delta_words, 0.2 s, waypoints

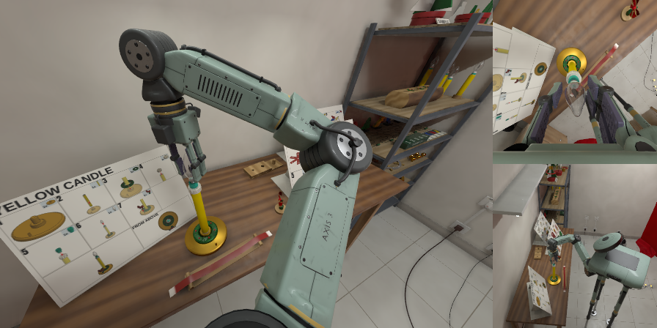R -144 260 331, 5 100 0, 94 -5 -34, 44. Base. Camera 1343, 0 59 81, 100 0 0

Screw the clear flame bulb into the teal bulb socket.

R right 0 tipnear 1 ccw 26 tipleft 1
